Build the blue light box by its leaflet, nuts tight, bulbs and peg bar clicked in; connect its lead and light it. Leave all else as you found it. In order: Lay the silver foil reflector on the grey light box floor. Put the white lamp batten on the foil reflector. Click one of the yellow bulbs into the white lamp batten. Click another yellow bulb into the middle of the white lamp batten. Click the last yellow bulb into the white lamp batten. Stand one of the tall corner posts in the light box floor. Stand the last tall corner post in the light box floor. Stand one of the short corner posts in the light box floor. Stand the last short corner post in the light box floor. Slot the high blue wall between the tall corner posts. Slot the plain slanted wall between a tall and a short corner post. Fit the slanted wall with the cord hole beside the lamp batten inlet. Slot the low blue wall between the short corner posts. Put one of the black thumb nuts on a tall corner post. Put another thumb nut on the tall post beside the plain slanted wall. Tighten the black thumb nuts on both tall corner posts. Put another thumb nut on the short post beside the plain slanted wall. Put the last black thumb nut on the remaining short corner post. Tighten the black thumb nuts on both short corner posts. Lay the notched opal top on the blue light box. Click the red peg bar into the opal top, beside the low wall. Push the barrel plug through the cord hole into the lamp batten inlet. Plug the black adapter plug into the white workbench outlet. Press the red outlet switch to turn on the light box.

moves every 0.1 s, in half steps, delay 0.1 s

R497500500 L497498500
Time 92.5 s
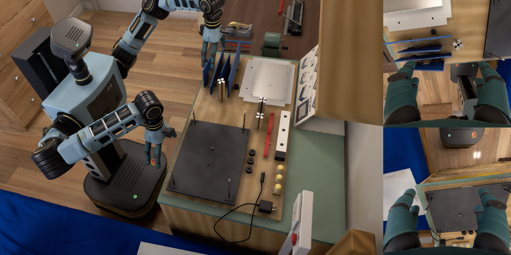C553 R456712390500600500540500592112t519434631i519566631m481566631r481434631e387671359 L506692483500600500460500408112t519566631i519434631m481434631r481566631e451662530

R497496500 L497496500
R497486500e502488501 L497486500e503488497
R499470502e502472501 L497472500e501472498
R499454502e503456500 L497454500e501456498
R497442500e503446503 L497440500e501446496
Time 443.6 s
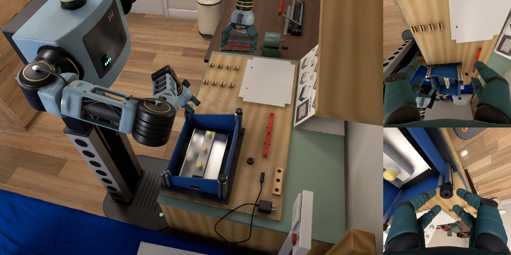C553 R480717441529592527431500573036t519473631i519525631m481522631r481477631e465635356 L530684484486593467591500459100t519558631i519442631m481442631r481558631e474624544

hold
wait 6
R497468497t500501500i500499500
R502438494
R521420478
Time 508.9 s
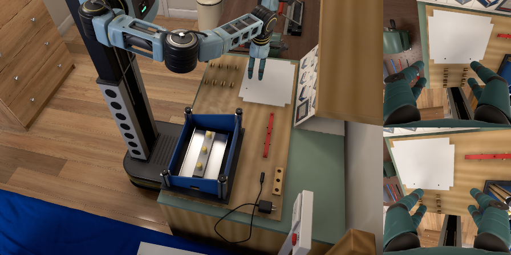C553 R551692464503599516471516406085t519449631i519550631m481550631r481450631e483628416 L568692522495599485475484405084t519550631i519450631m481450631r481550631e516631583

R556522520 L551524510
R526530509 L523530503500504497500
R507524501 L506524499
R498514496500500497500
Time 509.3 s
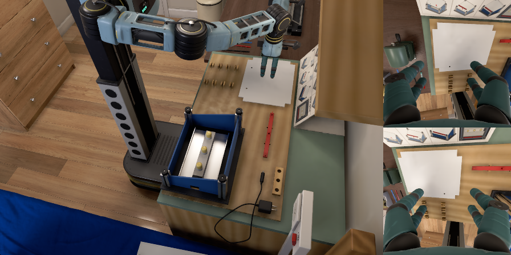C553 R558696467504599516471516406085t519449631i519550631m481550631r481450631e487630426 L575696523495599484472483406084t519550631i519450631m481450631r481550631e517632579

hold
L496500499
hold
hold
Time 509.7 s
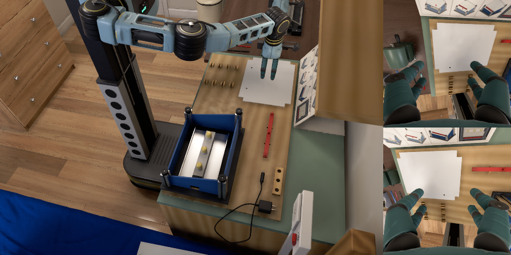C553 R559697467504599516472516406085t519449631i519550631m481550631r481450631e487631427 L575697523495599484472483406084t519550631i519450631m481450631r481550631e518633579

hold
hold
R495498496 L495498496
R494498495
L495498496
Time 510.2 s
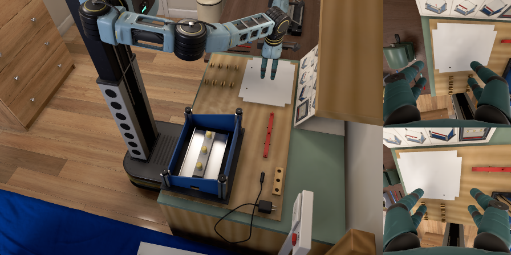C553 R559697467505599516472516405085t519449631i519550631m481550631r481450631e486631426 L575697523495599484472483406084t519550631i519450631m481450631r481550631e517633579

hold
hold
hold
R497502497 L496500499
R497510497e502512507 L496508499e502504494
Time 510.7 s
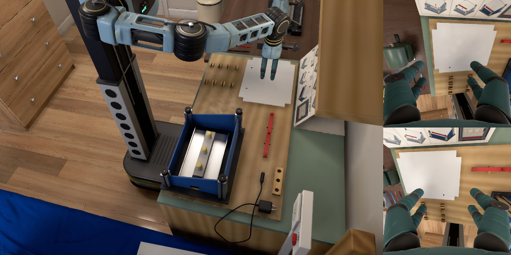C553 R558697466505599516472516405085t519449631i519550631m481550631r481450631e486631426 L575697523495599484472483406084t519550631i519450631m481450631r481550631e518633579

R496524499e502526507 L496524499e502520494
R496542499e502542507 L496540499e502536494
R496556499e501554508 L498556499e501552493
R498560499e501558508 L498560499e502556491
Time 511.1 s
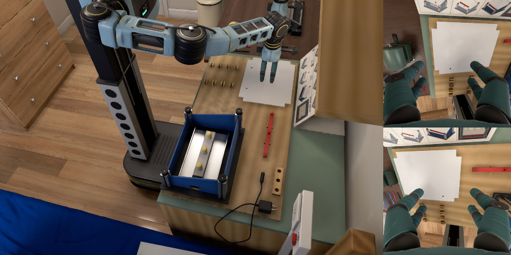C553 R558703466504599516472516405085t519449631i519550631m481550631r481450631e486636426 L575703523495599484472483406084t519550631i519450631m481450631r481550631e518637579

R498560499e501558508 L498560499e501558493
R496556499e501558506 L496556499e502556494
R496550499e502554504 L496550499e501554496
R496552499e502556504 L496550499e501556496
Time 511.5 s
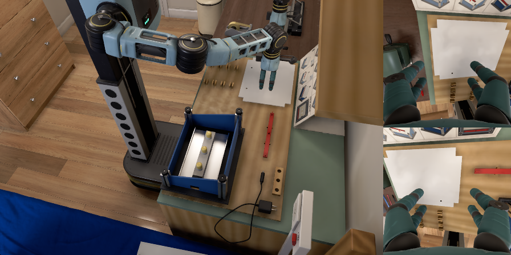C553 R558712466504599516472516405085t519449631i519550631m481550631r481450631e486644427 L575712523495599484472483406084t519550631i519450631m481450631r481550631e518644578

R496554499e501558506 L497554500e502558494
R496554499e501558506 L498554499e502558494
R496554499e501558506 L498554499e502558494
R497554497e501556506 L497552497e502558494
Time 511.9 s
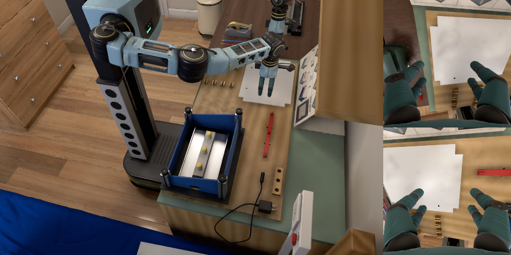C553 R558722466504599516472516405085t519449631i519550631m481550631r481450631e486655426 L575722523495599484472483406084t519550631i519450631m481450631r481550631e518656578

R497552497e501556506 L496552499e501556496
R497546497e502552504 L496546499e501552496
R496534499e502544501 L497534500e503544497
hold
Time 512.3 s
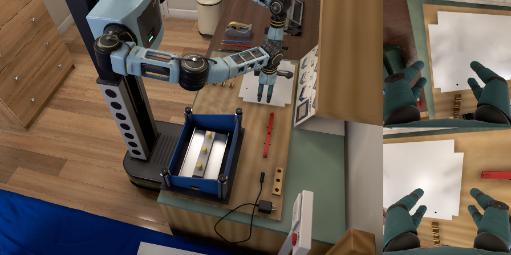C553 R558730466505599516472516405085t519449631i519550631m481550631r481450631e486662426 L575730523495599484472483406084t519550631i519450631m481450631r481550631e518663578

hold
hold
R496500499
hold
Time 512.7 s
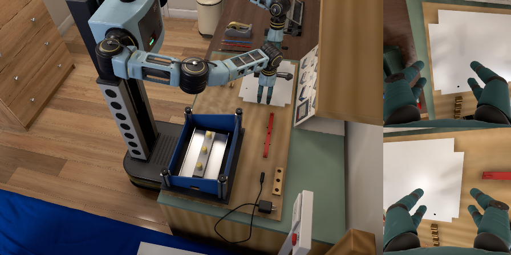C553 R558731466505599516472516405085t519449631i519550631m481550631r481450631e486665426 L575731523495599484472483406084t519550631i519450631m481450631r481550631e518666579

hold
R498512506 L497512495
R498524512 L495526493
R498536512 L494538492
R498542509 L494542495
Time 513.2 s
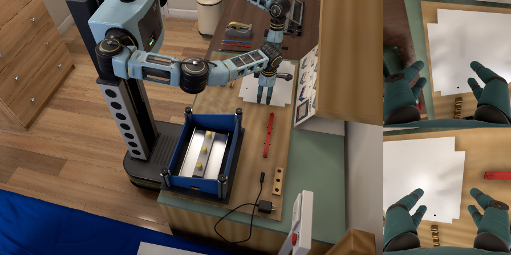C553 R558733467504599516472516406085t519449631i519550631m481550631r481450631e487666427 L575733522495599484472483406084t519550631i519450631m481450631r481550631e518666578

R497540503 L495540496
R496532502 L497532495
R497522500 L495522496
R497514500 L495514496
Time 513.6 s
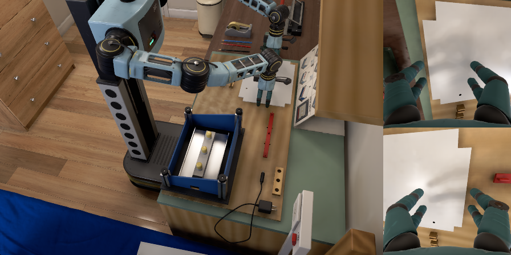C553 R559740468504599516472516405085t519449631i519550631m481550631r481450631e487669431 L575740521495599484472483406084t519550631i519450631m481450631r481550631e518669576

R497506503 L497506495
R498502506 L497502495
R499500507 L495500491
R500500510 L494500488
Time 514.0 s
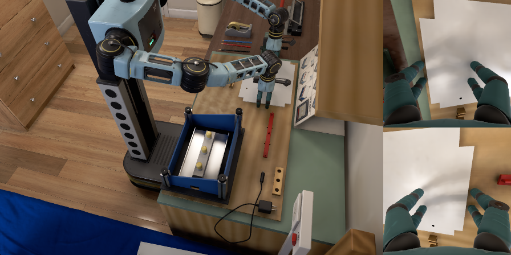C553 R559741469504599515472516405085t519449631i519551631m481550631r481450631e487670432 L574742521495599484472483406084t519550631i519450631m481450631r481550631e518670576

R501500511i500499500 L493500487
R500500513 L493500487
R500502510i500498500 L493500487
R498502509 L494500488
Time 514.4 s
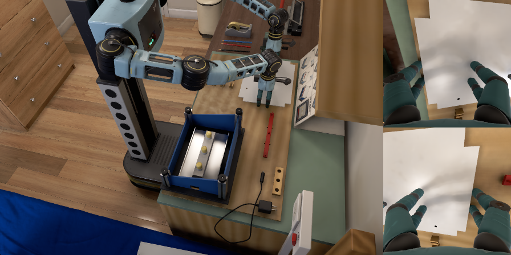C553 R559742471504599515472516405088t519449631i519553631m481553630r481450631e487670435 L574742519495599484472484405087t519550631i519447630m481447630r481550631e518670575

Ri500495501m500496501 Li500504501m500504501
R498500506i500494501 Li500506501m500506501
Ri500493501m500493502 Li500507502m500507502
Ri500491501 Li500508502m500508502
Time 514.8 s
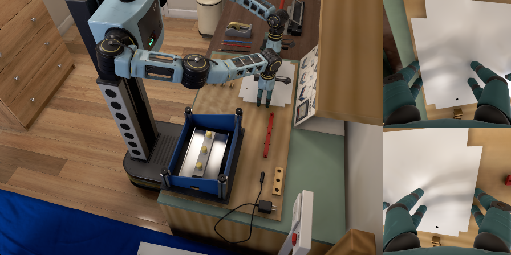C553 R560742471504599515471515405090t519449631i519555630m481555630r481450631e487670436 L574742518495599485472484405090t519550631i519444630m481444630r481550631e518670574

Rm500491502 Li500509502m500510502
Ri500490502m500490502 Li500510502
Ri500489502m500489502 L495500493t500485500i500501501m500501501r500485500
Ri500488502m500488502 Li500517501m500517501
Ri500488502
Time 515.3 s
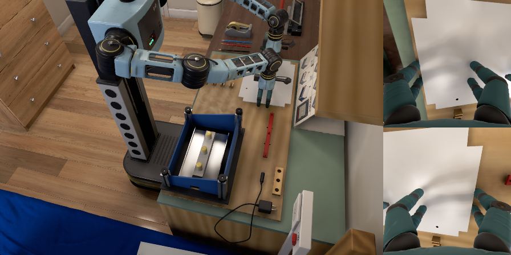C553 R560742471504599515471515405089t519449631i519555630m481555631r481450631e487670437 L574742518495599485472484405086t519547631i519444631m481444631r481547631e518670574

Ri500487501m500488501 Lr500495500
R498500506504500498500m500487501
Ri500486501m500486501
Ri500485501m500485501
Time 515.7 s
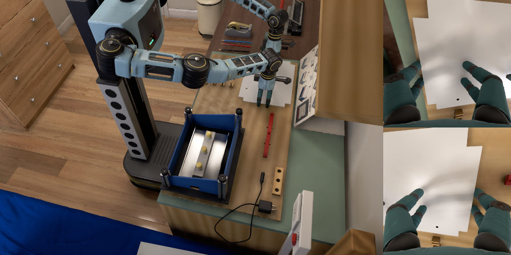C553 R560742471504599514471515405088t519449631i519554630m481554631r481450631e487670436 L574742519496599485472484405072t519536631i519447631m481447630r481536631e518670574

hold
Ri500485502m500485502
R496500507i500484502m500484502
hold
Ri500483501m500483501
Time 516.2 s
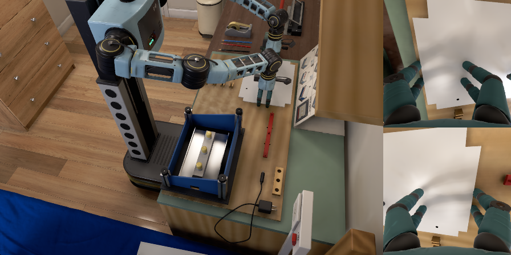C553 R560742471504599515471515406087t519449631i519553631m481553631r481450631e487670436 L574742519496599485472484405072t519536631i519447631m481447630r481536631e518670574

Rm500483501
Ri500483501m500483501
Rt500508500i500501500m500501500r500507500
Rt500515500i500492500m500492500r500515500
Ri500482501m500482501
Ri500480501m500481501
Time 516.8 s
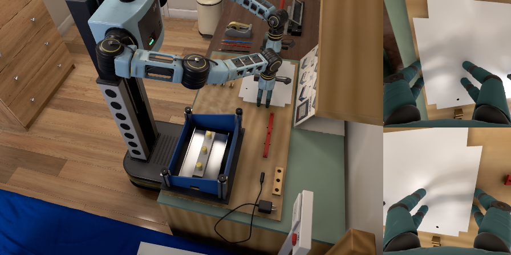C553 R560742471504599515471515405079t519460631i519555630m481555630r481459631e487670436 L574742519496599485472484405072t519536631i519448631m481448630r481536631e518670574

Ri500482501
Rm500484501
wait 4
R496498507 L495498491
R495498506 L495496491
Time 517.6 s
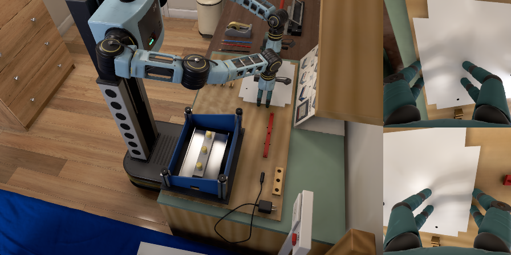C553 R560742471504599515471515406072t519464631i519552630m481552630r481464631e487670436 L574742519496599485472484405072t519535631i519448631m481448630r481536631e518670574

R495496506507498498500 L495496493494500501500
R495496503 L497494495
R495494503507500498500 L497494497493502502500
R494494501507500498500 L497494497
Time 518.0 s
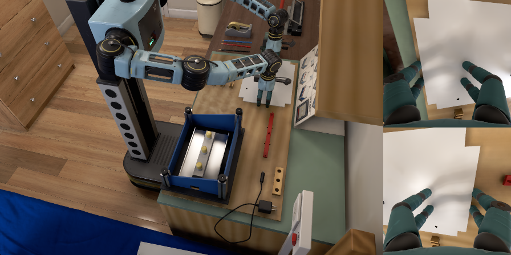C553 R559742470505599516472517406071t519464631i519551630m481551630r481464631e487670434 L574742519495599484472483405071t519535631i519448631m481448631r481536631e518670575

R494494501507500498500 L497494497493502502500
R494492501507500498500 L495492496
R494490501507500498500 L495490496494500501500
R496488502i500488500m500488500 L496488499494500501500
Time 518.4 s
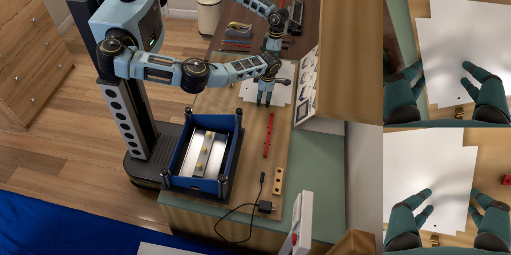C553 R559741470505598518471519406068t519464631i519548631m481548631r481464631e486670431 L574741520494598481472481406069t519535631i519451631m481451631r481536631e518670576

R496486499505500497500i500487500m500487500 L496486499
R496486499505500497500i500486500m500487500 L496486499496500502500
R496484502m500487500 L497484497496500502500
R496482502i500487499m500487499 L497484495
